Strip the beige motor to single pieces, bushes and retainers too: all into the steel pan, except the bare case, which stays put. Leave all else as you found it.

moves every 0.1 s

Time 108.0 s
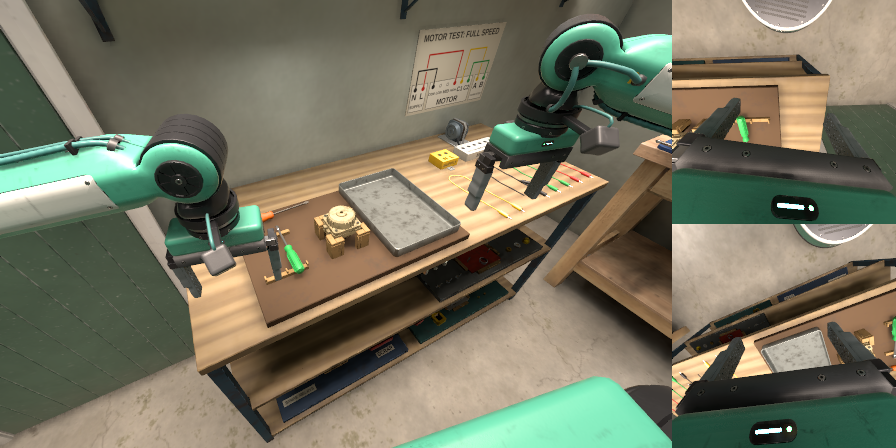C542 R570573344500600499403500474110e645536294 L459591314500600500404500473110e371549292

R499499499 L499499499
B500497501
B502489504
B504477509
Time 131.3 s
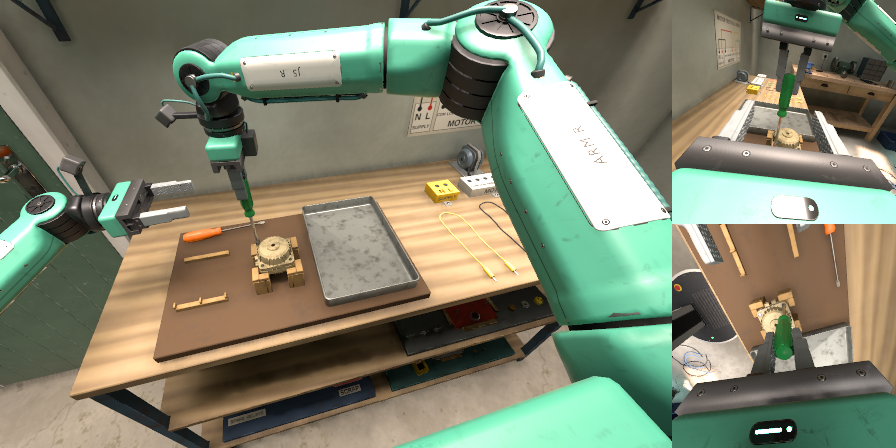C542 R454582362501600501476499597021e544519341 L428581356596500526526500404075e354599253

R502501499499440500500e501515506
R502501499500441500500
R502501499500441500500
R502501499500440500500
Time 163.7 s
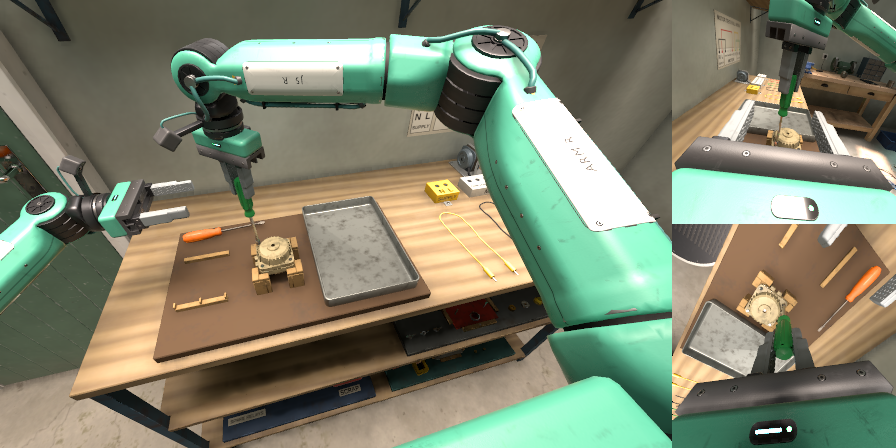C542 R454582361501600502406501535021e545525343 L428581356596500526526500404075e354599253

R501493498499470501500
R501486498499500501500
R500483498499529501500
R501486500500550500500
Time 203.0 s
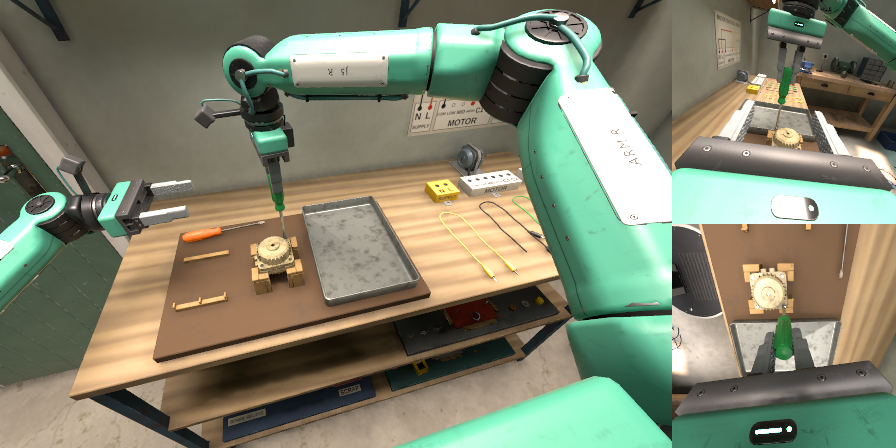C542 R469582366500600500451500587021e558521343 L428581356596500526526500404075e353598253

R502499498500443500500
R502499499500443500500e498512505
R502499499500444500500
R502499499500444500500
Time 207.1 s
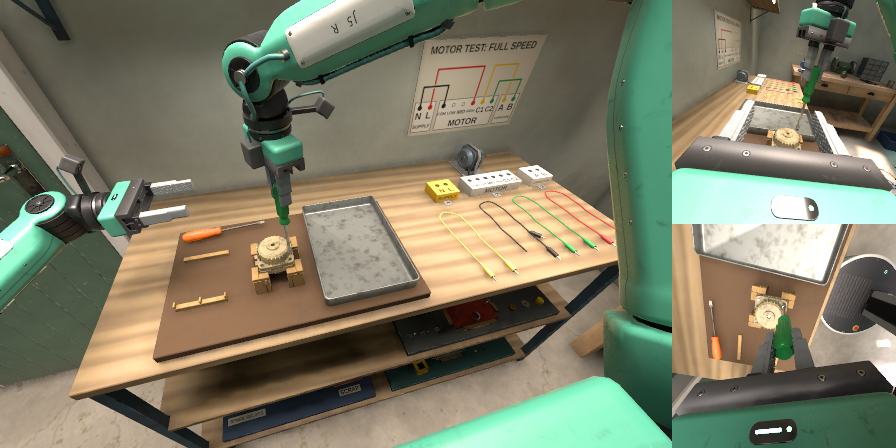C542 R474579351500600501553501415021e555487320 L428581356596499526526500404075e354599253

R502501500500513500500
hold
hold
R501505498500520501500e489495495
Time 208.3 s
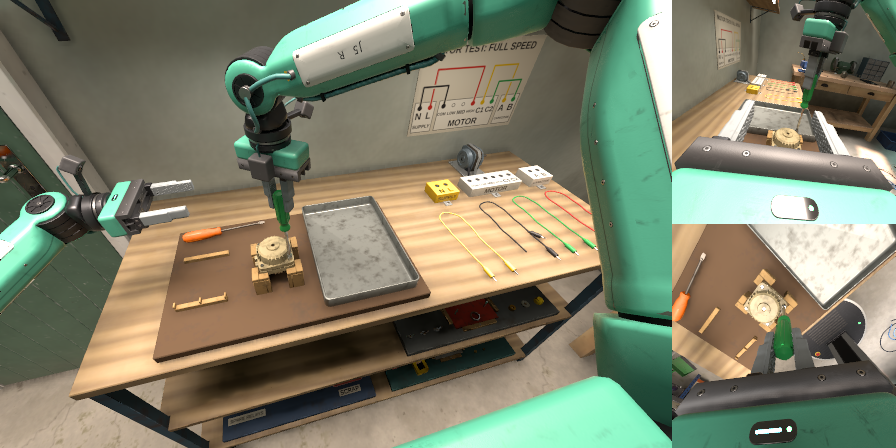C542 R474583352501600501597500475021e560499330 L428581356596500526526500404075e353599253

R500500499499440500500
R500500499498440500500e506522514
R500499498499440501500
R500499497499440501500
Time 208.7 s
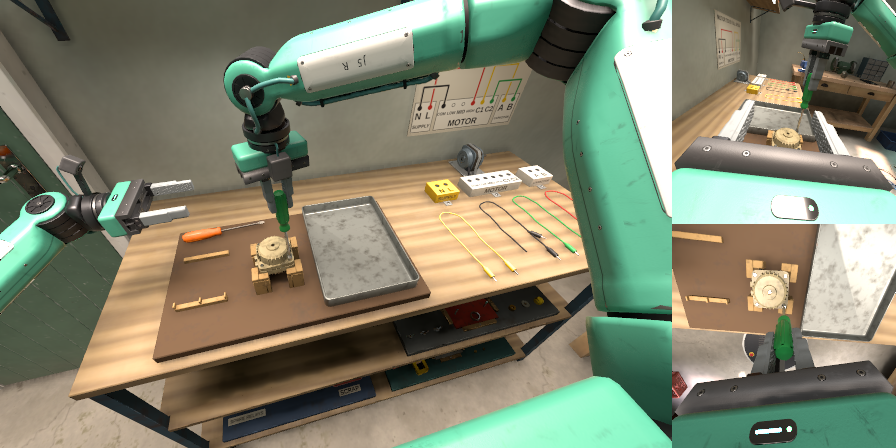C542 R473583352501600501580499560021e563507335 L428581356596500526526500404075e353599253

R500499497499440500500
R501499498499441500500e503519510
R501499498499441500500
R501499498499440500500e502517508
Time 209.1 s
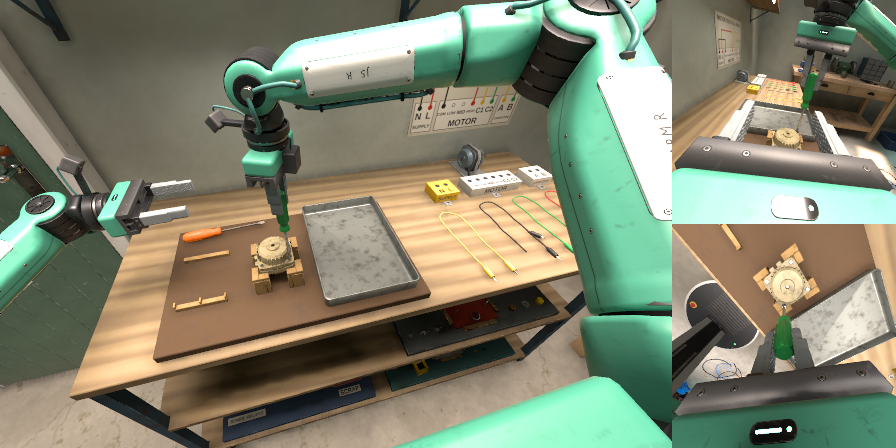C542 R473583351501600500505499600021e564515340 L428581356596500526526500404075e353599253

R501499498499440500500
R502499498499440500500
R502499497499440500500e502516506
R502499498499440500500
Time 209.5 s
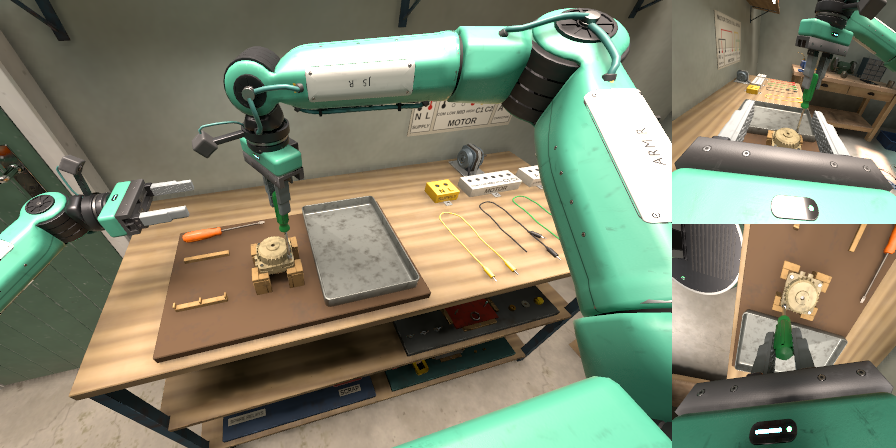C542 R473583351501600501426500567021e565521342 L428581356596500526526500404075e353599253

R502499498499440500500
R502499498499440500500e501513505
R502499498500440500500
R502499498500441500500
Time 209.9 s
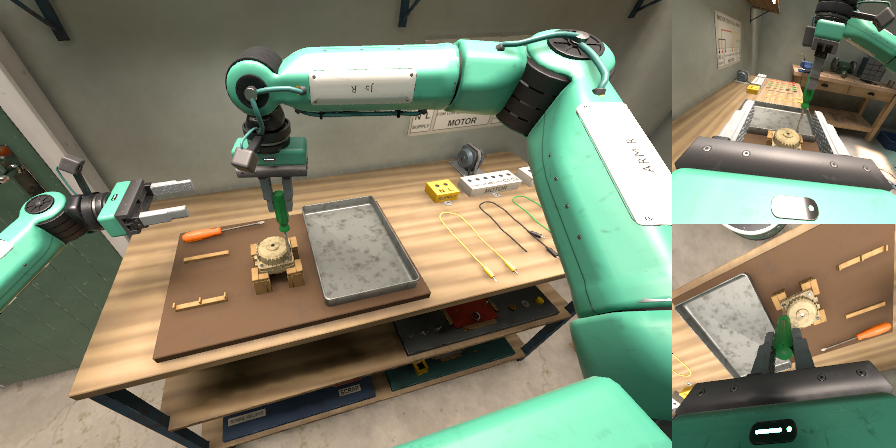C542 R474583351500600501401500484021e566527344 L428581356596500526526500404075e353599253

R502499499499441500500
R502499500499440500500e499513504
R501499500500444500500
R501499499500465500500
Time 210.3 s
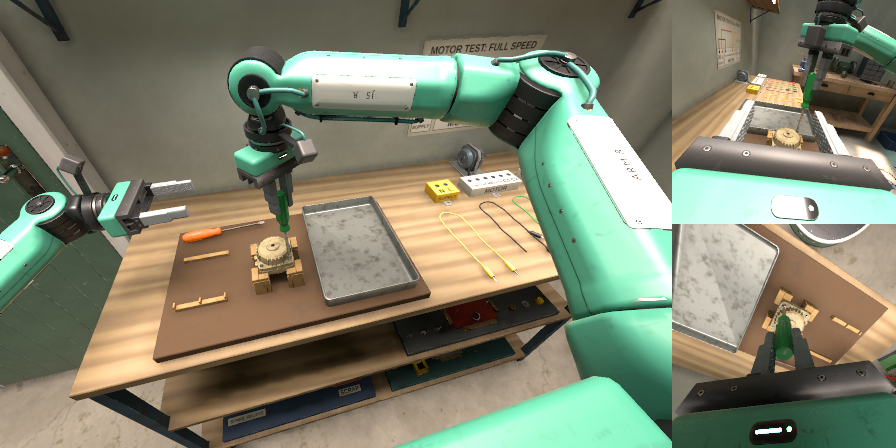C542 R474583351500600501447501415021e566532346 L428581356596500526526500404075e353599253

R501499499500487500500
hold
hold
R501493498500524501500
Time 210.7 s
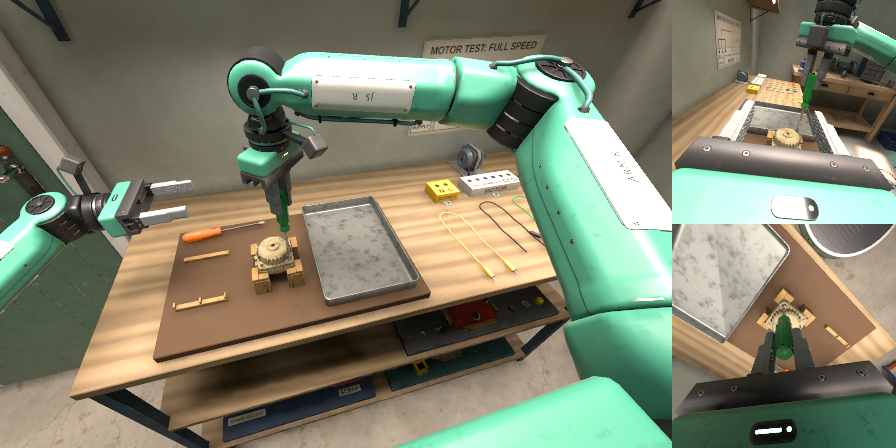C542 R474583351500600501457501410021e566533346 L428581356596500526526500404075e353599253

R501487498499548501500e498485496
R500489498499558500500e498483495
R500495499500559500500e497487496
R500499499500559500500e498489496
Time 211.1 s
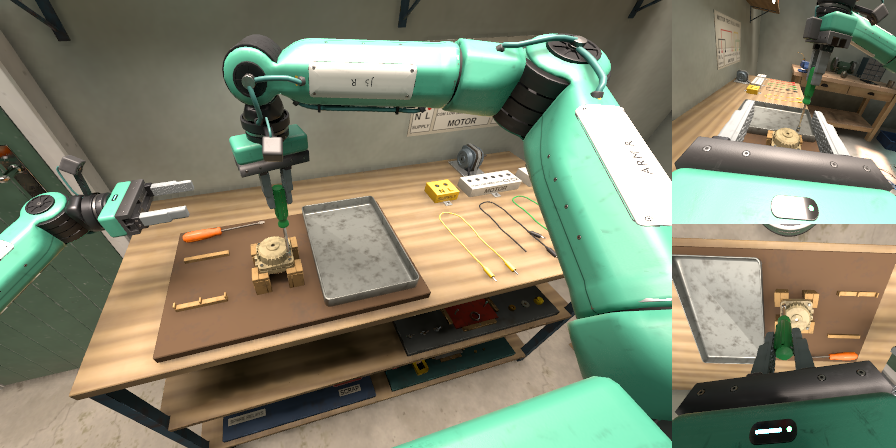C542 R474579351501600500406501466021e566526344 L428581356596500526526500404075e353599253

R501499499500559501500
R501499500500559501500
R501499500500558500500e497488496
R500499500500558500500
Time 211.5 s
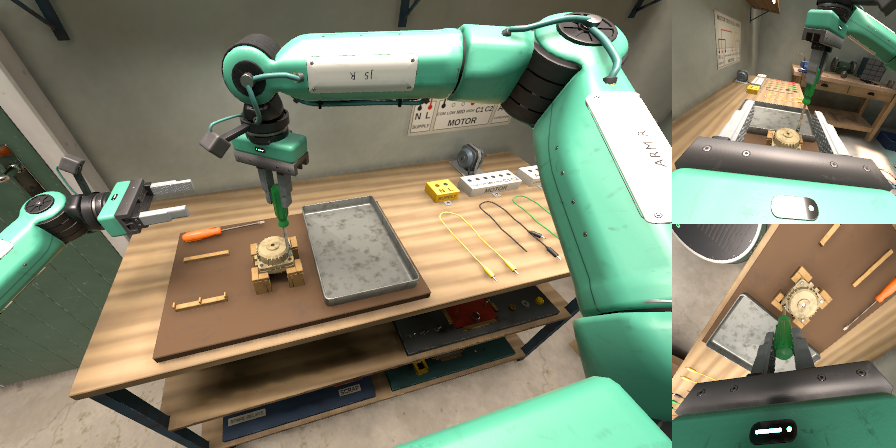C542 R473579351501600500413501549021e565521342 L428581356596500526526500404075e353599253

R500498499500559501500e497486494
R501499500500559501500
R502498500500559500500
R502498500500559500500e496484493
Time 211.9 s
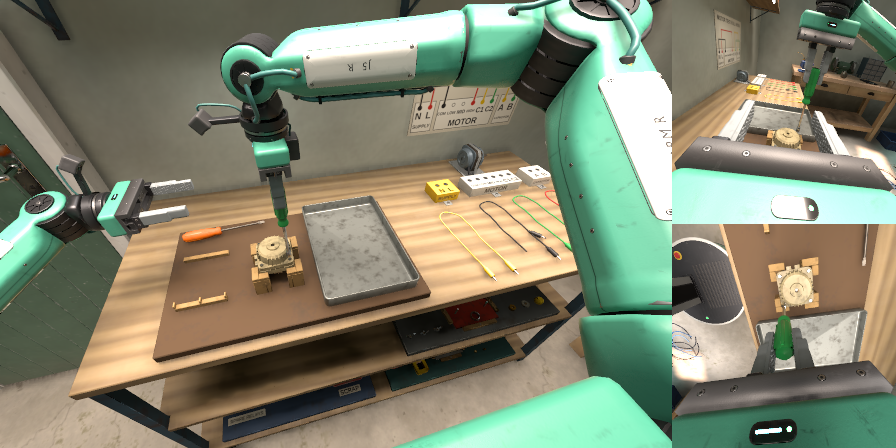C542 R473579351501600500482500598021e565515340 L428581356596500526526500404075e353598253

R501499500500559501500
R501499500500559501500
R502499500500559500500e495484491
R502499500500559500500
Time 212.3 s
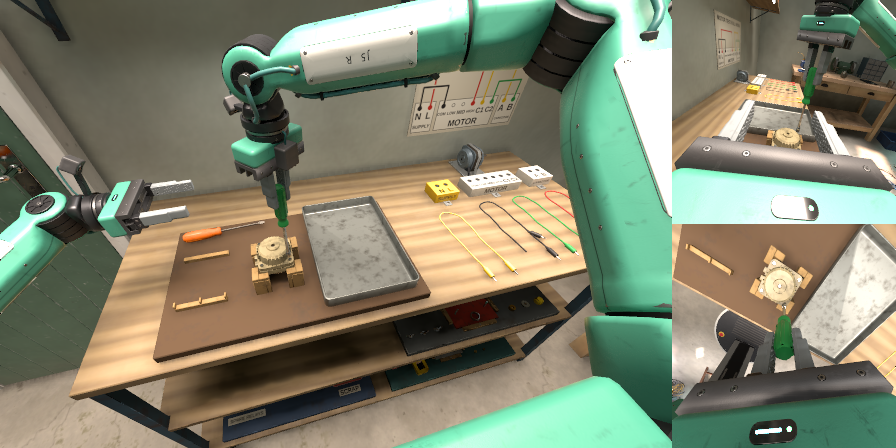C542 R473579351500600499564500577021e563508336 L428581356596500526526500404075e353599253

R502499499500559500500
R502499499500558500500e493482488
R503499500500558501500
R503498499500559501500
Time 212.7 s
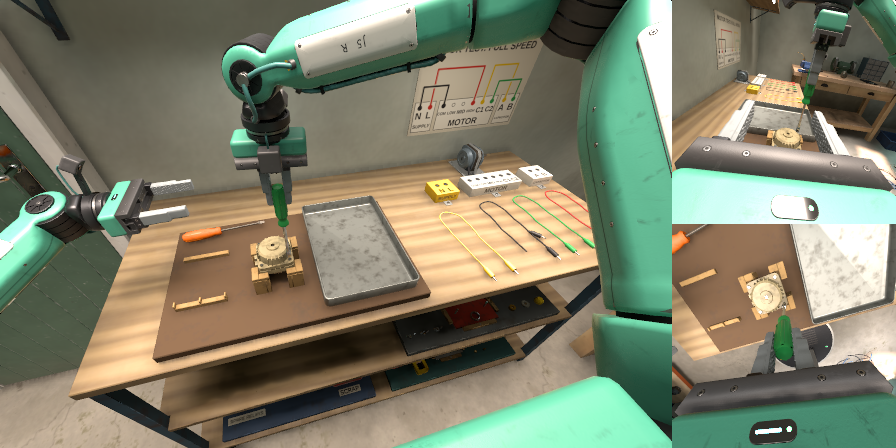C542 R474579352500600500600500501021e561499330 L428581356596500526526500404075e353599253

R502499499500559500500
R502499499500559500500e486479484
R502499499500555500500
R502498498500534500500
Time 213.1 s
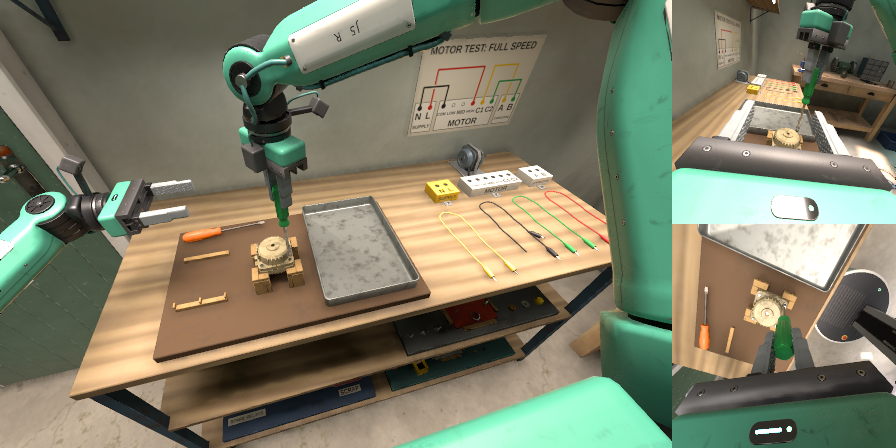C542 R474579351500600500567500426021e557491323 L428581356596499526526500404075e354599253

R502499499500512500500
R502499500
hold
R501500499500504501500
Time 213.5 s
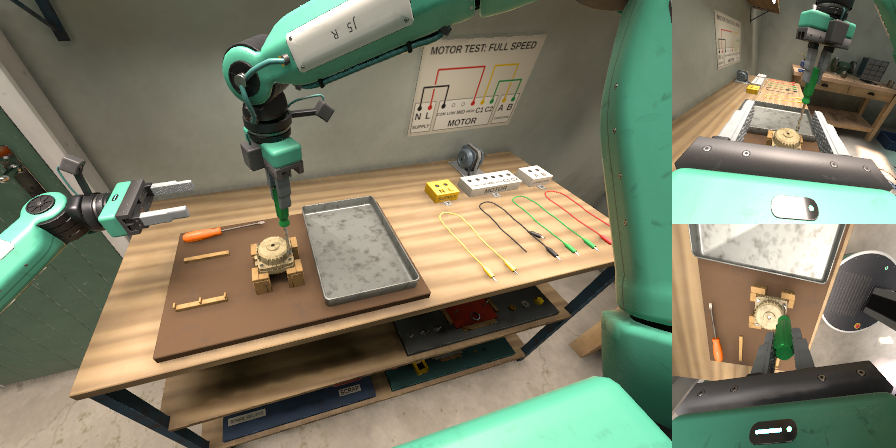C542 R474579351500600500558500419021e556490322 L428581356596500526526500404075e353599253

R501505498500525501500
R501510498500539500500
R501507499500508500500
R501503499500466500500
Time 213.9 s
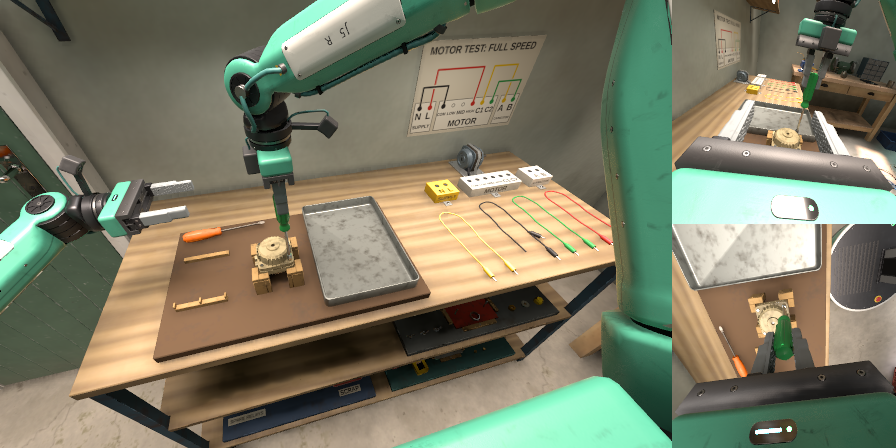C542 R474582351500600500534500406021e554488321 L428581356596499526526500404075e354599254

R501500500500445500500
R501500500500442500500e511522519
R500499500500441500500
R500499499500441500500
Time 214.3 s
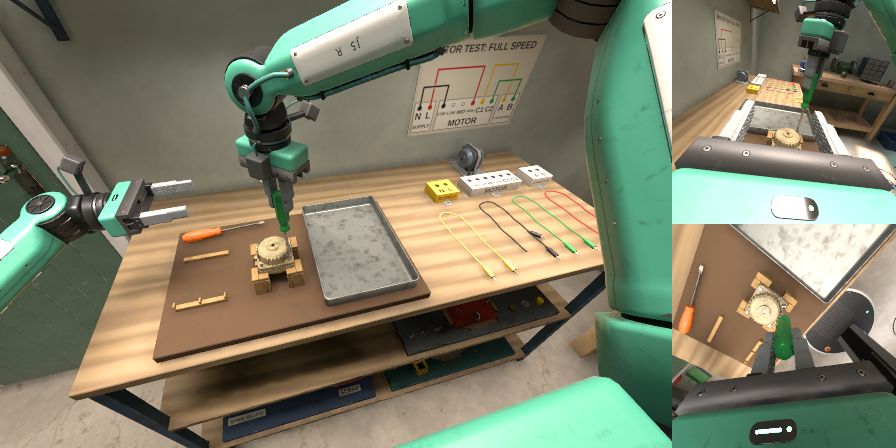C542 R474583351500600500592500462021e558496328 L428581356596500526526500404075e353599253

R500499499500441500500
R500499499499442501500e507521514
R500499499499442501500
R500499498500441501500
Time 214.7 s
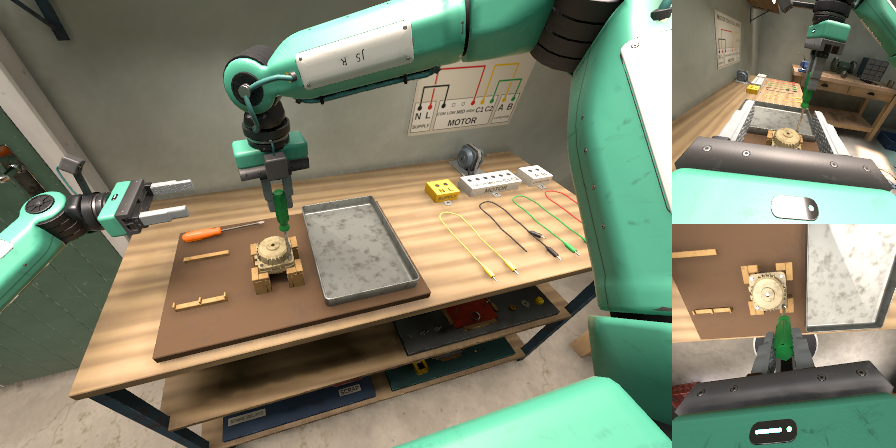C542 R473582352501600500589499546021e562505334 L428581356596500526526500404075e353599253

R500499498500441501500
R500499498500441500500e503519511
R500499498499441500500
R501499498499441500500e503517509
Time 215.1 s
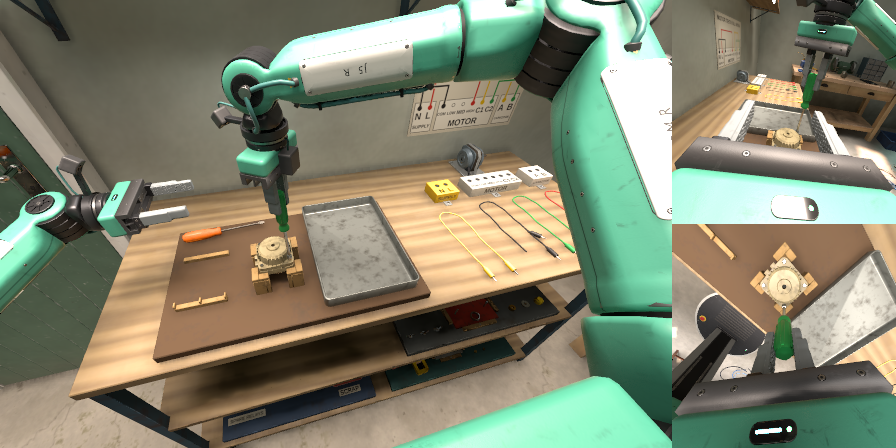C542 R473583351501600500522499598021e563513339 L428581356596500526526500404075e353599253

R501499498499441501500
R501499498500442501500
R501499498500441500500e501517507
R501499498500441500500
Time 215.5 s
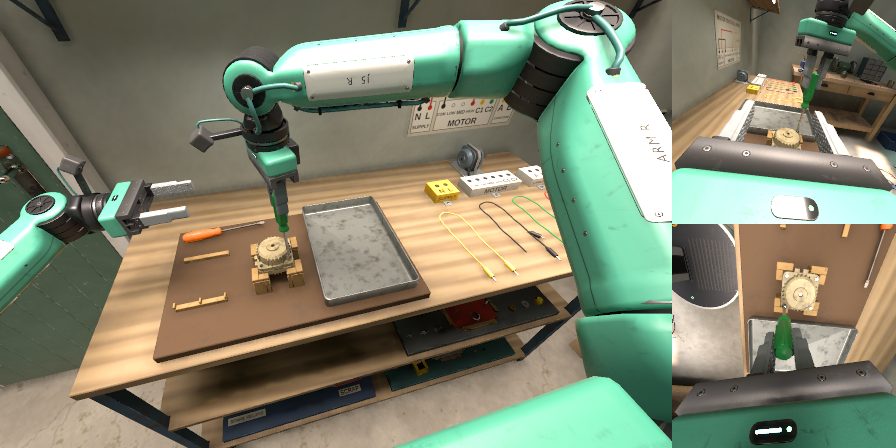C542 R473583351501600500440500580021e564520342 L428581356596500526526500404075e353599253

R502499499500441500500e502514505
R502499499500441500500
R502499499500441501500
R502499499500441500500e501513505
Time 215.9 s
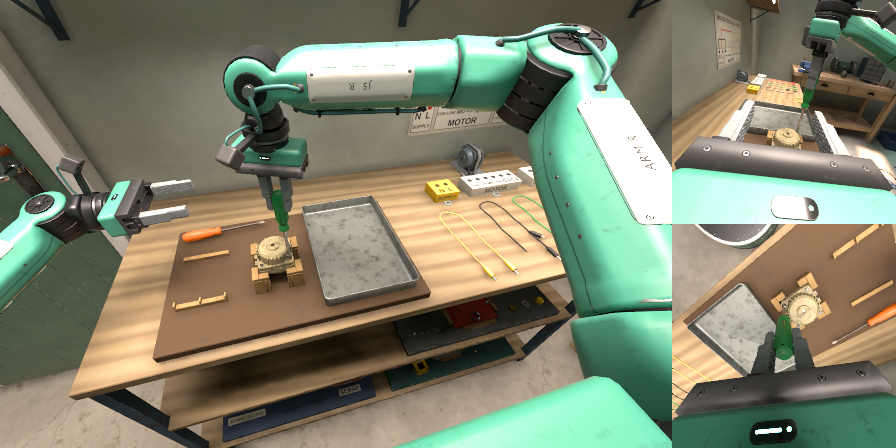C542 R473582351501600500400501505021e566525344 L428581356596500526526500404075e353598253

R502499499500441500500
R502499499500441500500
R501499499500442500500e501511503
R501498500500449500500
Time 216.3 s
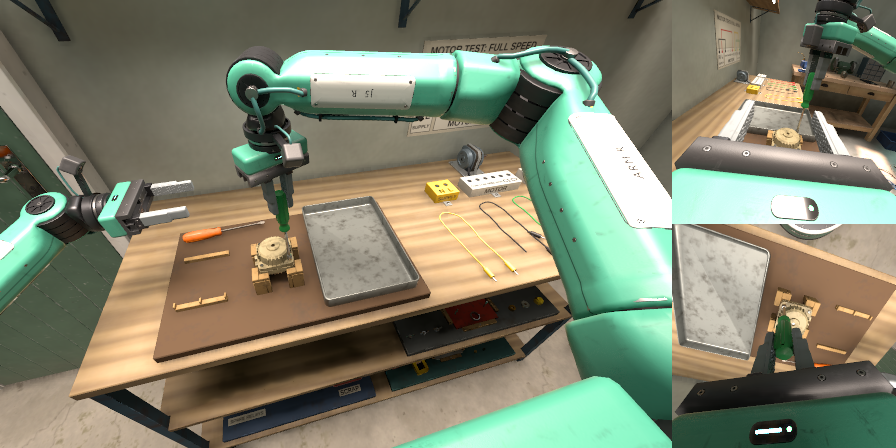C542 R474583351501600500432501427021e566530345 L428581356596500526526500404075e353599253

R501493499500488501500
R501487498500531501500
R501489498500553501500e497486496
R500495498500557500500e497486496
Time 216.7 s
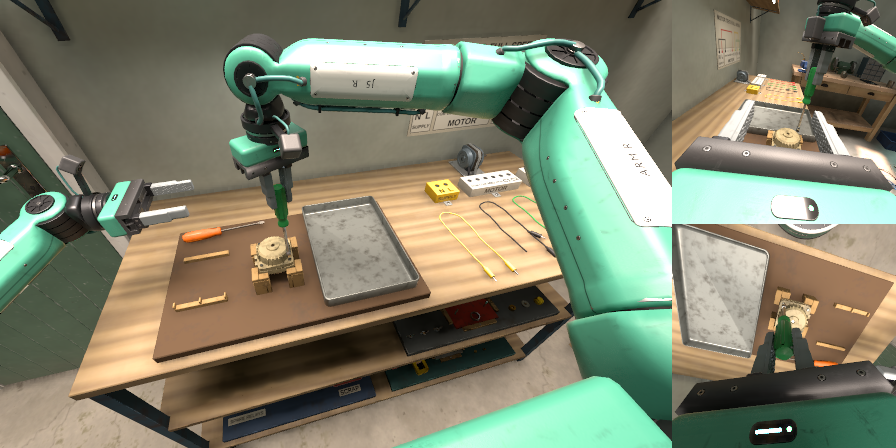C542 R474579351500600500417500445021e566527345 L428581356596500526526500404075e353599253

R500499499499556500500e497488496
R500500499499556501500
R501499500500557501500
R501498499500557500500e497487495
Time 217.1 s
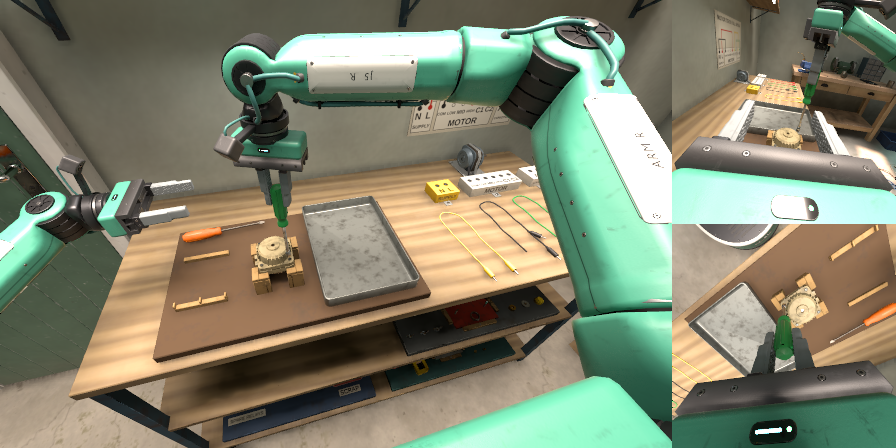C542 R473579351500600500403500525021e566522343 L428581356596500526526500404075e353599253

R501498500500557500500
R500499500500556500500
R501499500500556501500e497487495
R502499500500557501500
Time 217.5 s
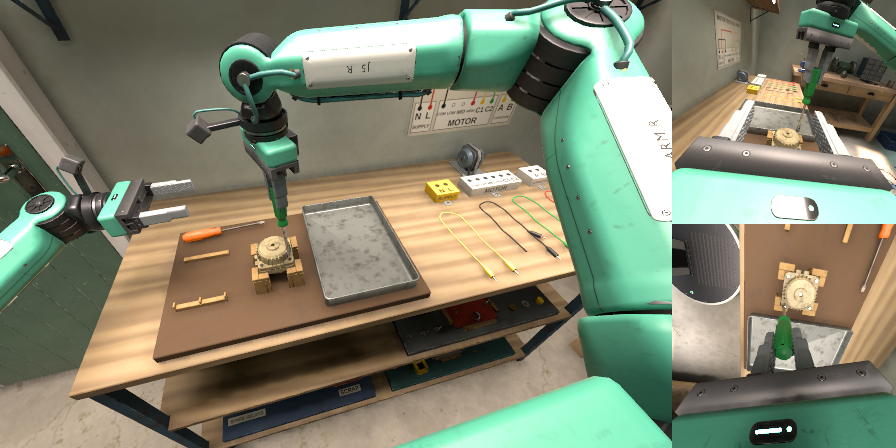C542 R473579351500600500453501588021e565516340 L428581356596500526526500404075e353599253

R502498500500557500500
R501499499500557500500e495485492
R501499500500556500500
R501499500500556500500
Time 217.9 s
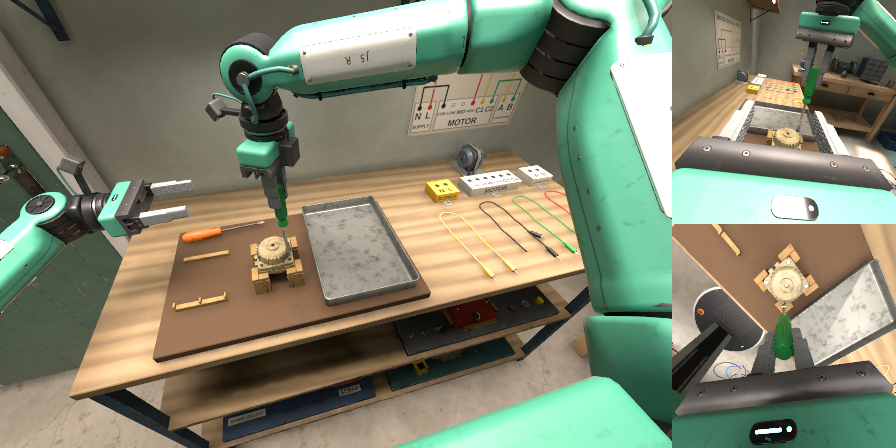C542 R473579351500600500534500594021e564509337 L428581356596500526526500404075e353599253

R502499500500557501500e495484491
R503499500500557501500
R502498499500556500500
R502499499500552500500
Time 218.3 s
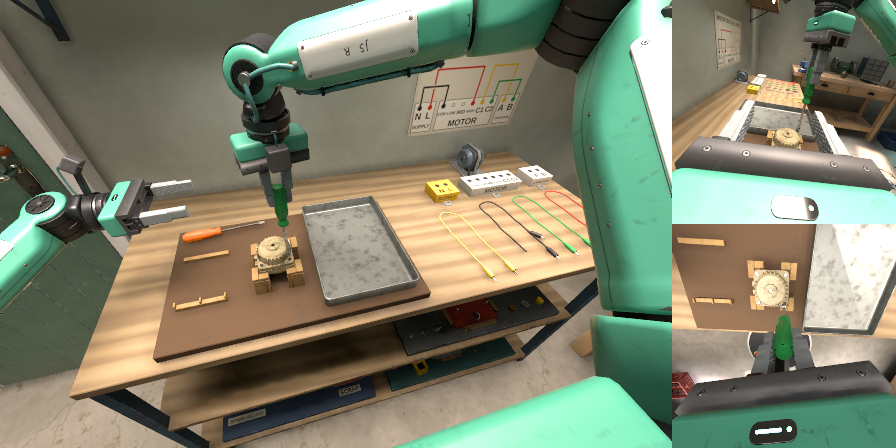C542 R473579351500600499593500537021e562502332 L428581356596500526526500404075e353599253

R502499500500534500500
hold
hold
hold
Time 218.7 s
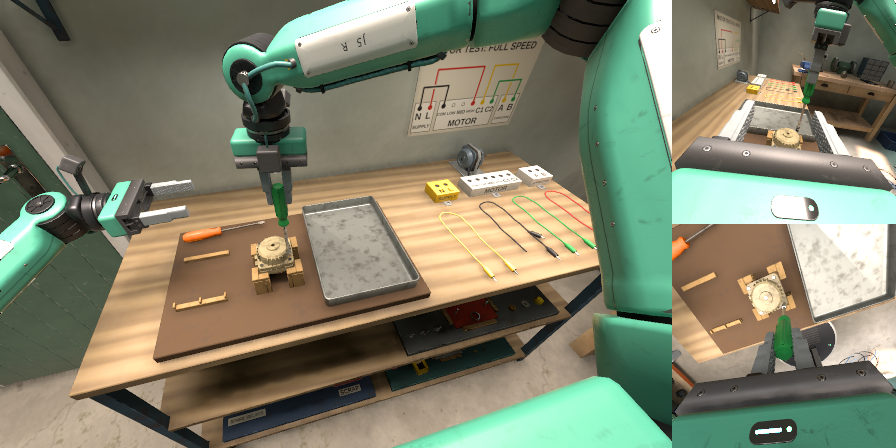C542 R473579352500600500600500508021e561500331 L428581356596500526526500404075e353599253

R502506499500525500500e493492494
R503511499500542500500
R502508499501511500500
R501502499501468500500
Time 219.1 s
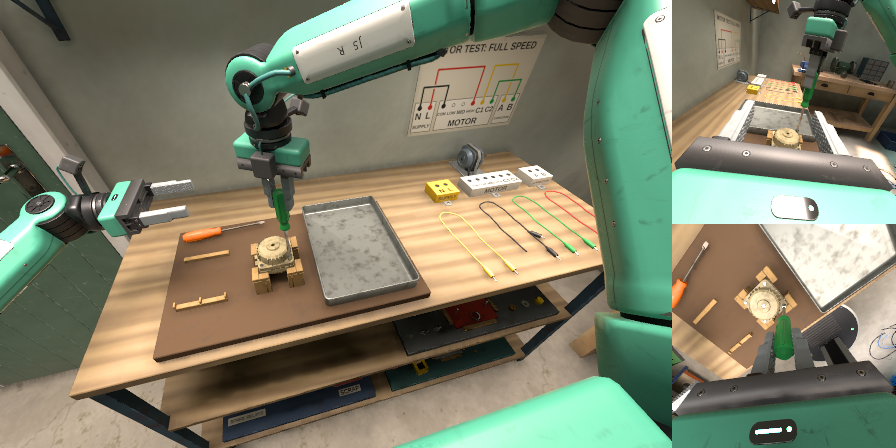C542 R474582352500600500598500480021e560497329 L428581356596499526526500404075e354599254

R501501500500447500500
R501500500499444500500e506521515
R500500499500443500500
R500499498500443500500
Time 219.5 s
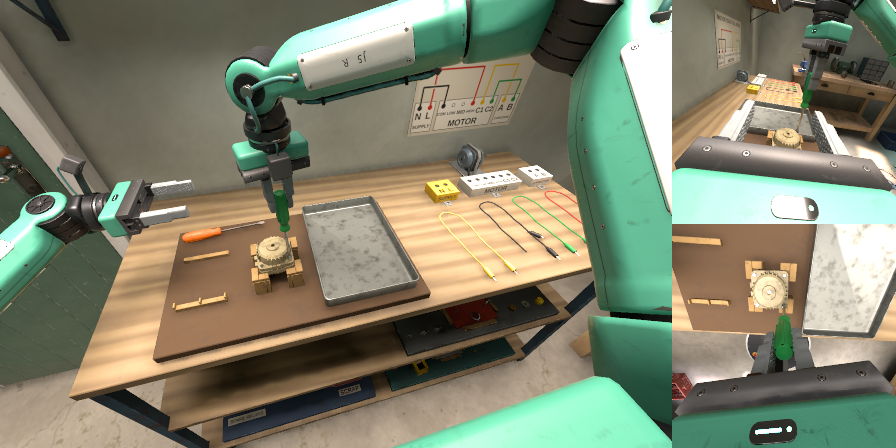C542 R473583352500600500583500556021e562505334 L428581356596500526526500404075e353599253

R500499498500443500500e504520511
R501499498499443501500
R501499498499443501500
R501499498499443500500e502517509
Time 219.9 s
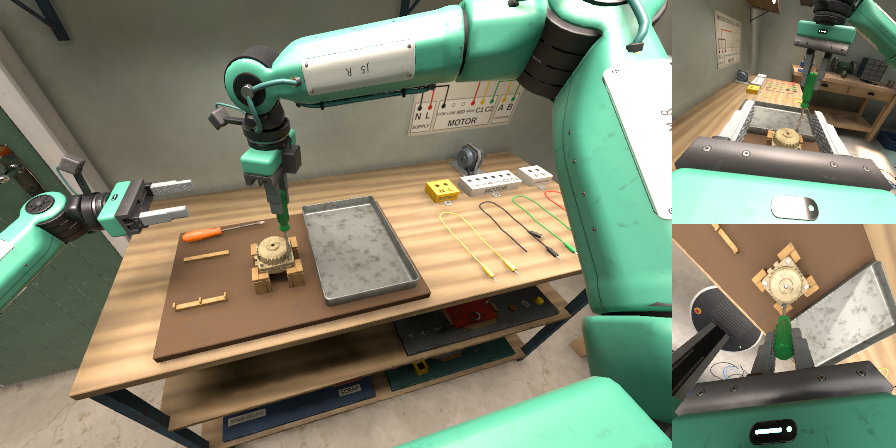C542 R473582351500600500513500599021e564513339 L428581356596500526526500404075e353599253

R501499497500443500500
R501499497500443500500
R501499498499443500500e501516507
R502499498499443500500
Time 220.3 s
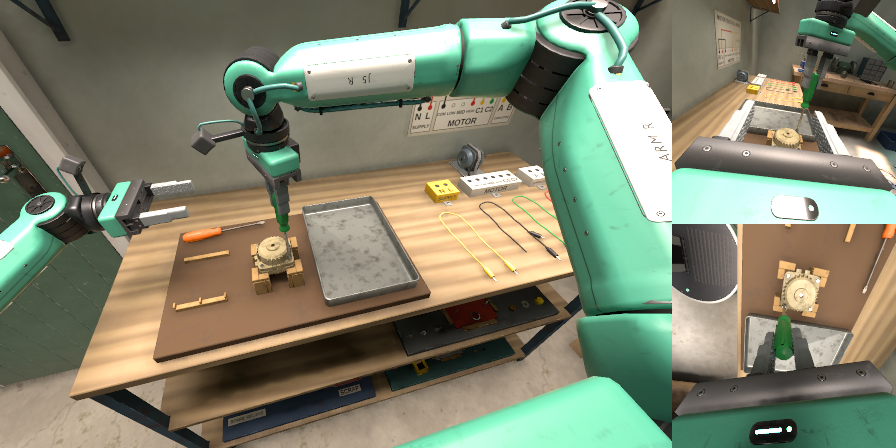C542 R473583351501600501434500575021e565519341 L428581356596500526526500404075e353599253

R502499498499444500500
R502499498499444500500e501516506
R502499498499443500500
R502499498500442500500e500512504
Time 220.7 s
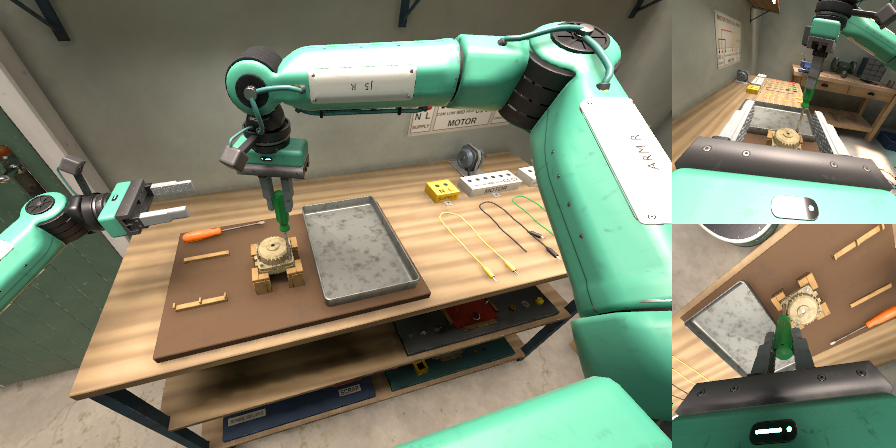C542 R474583351500600501400500502021e566525344 L428581356596500526526500404075e353599253

R502499499500443500500
R502499499499443499500
R502499500500443499500
R502498500500451500500e499509503
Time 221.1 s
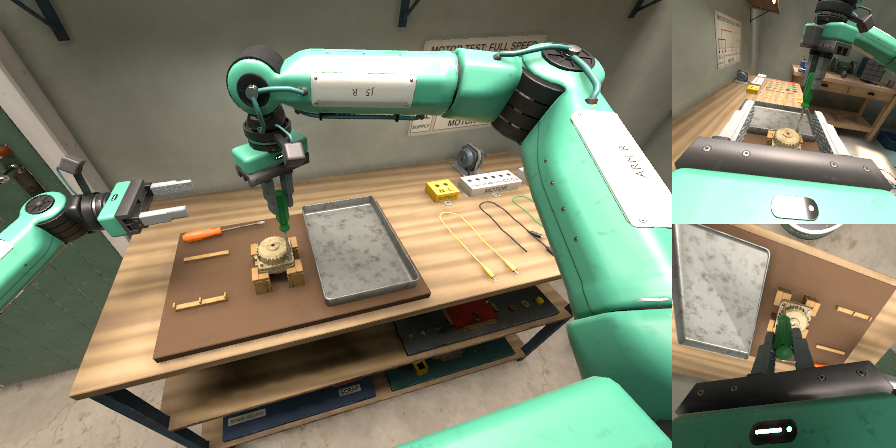C542 R474582351500600501433501426021e566530345 L428581356596500526526500404075e353599253

R502493499500491500500
R501487498500533500500
R500489498500554500500e497485495
R500495498500559500500e498486495
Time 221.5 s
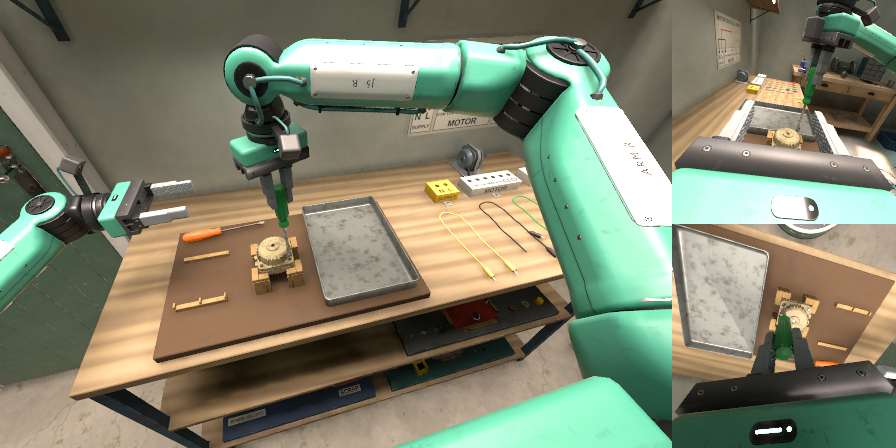C542 R474579351501600501416501446021e566526344 L428581356596500526526500404075e353599253

R500499499500559501500e498488496
R500499500500559501500
R501499499499559501500
R501499499500558501500e498487495
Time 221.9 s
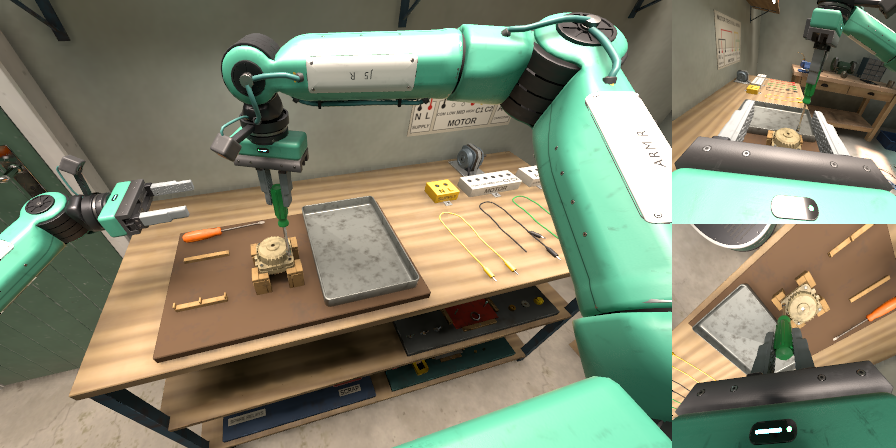C542 R473579351500600500405500530021e566521342 L428581356596500526526500404075e353599253

R501499500500558500500
R501499500500559500500
R501499500500559501500e497485493
R501498500500559501500
